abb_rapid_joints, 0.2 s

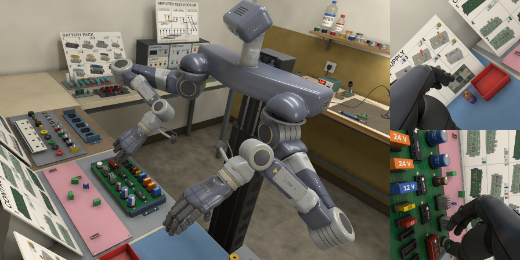R joints 55 84 -111 138 24 -88 48, 382 -212 90, 23 -53 -81, 87 49 -7, 12, tips 15 33 124, 24 61 125, 6 61 125, -10 40 66, -21 39 59. L joints 73 62 -64 128 56 -84 27, 440 236 191, 19 -4 -98, -96 20 -20, 96, tips 15 12 123, 21 -106 124, 4 -106 125, -13 -107 122, -28 -104 102. Torso joints 561. Base. Camera 832 599 741, -62 -62 -48, -75 64 14
T_ROB_R: MoveAbsJ [54.9,84.4,-111.4,138.1,24.0,-87.9,48.5], vmax, fine, tool0;
T_ROB_R: g_MoveTo 12.5;
T_ROB_R: Set_thumb [15.2,33.3,124.3];
T_ROB_R: Set_index [23.6,60.6,125.3];
T_ROB_R: Set_middle [6.1,61.0,125.2];
T_ROB_R: Set_ring [-9.8,40.4,65.8];
T_ROB_R: Set_little [-21.3,39.5,59.4];
T_ROB_L: MoveAbsJ [73.4,62.2,-64.3,128.3,56.1,-83.7,26.9], vmax, fine, tool0;
T_ROB_L: g_MoveTo 96.0;
T_ROB_L: Set_thumb [15.1,12.0,123.1];
T_ROB_L: Set_index [21.1,-105.7,124.2];
T_ROB_L: Set_middle [4.0,-106.2,125.3];
T_ROB_L: Set_ring [-12.5,-106.9,121.5];
T_ROB_L: Set_little [-28.1,-104.4,102.2];
Set_torso [560.7];
Set_base [0.0,0.0,0.0];

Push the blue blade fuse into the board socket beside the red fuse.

T_ROB_R: MoveAbsJ [65.2,87.8,-122.8,140.1,4.4,-68.6,43.6], vmax, fine, tool0;
T_ROB_R: g_MoveTo 11.9;
T_ROB_R: Set_thumb [15.0,32.8,123.8];
T_ROB_R: Set_index [23.6,60.0,125.4];
T_ROB_R: Set_middle [6.1,60.4,125.9];
T_ROB_R: Set_little [-21.0,39.5,59.5];
Set_base [0.0,-0.1,0.0];
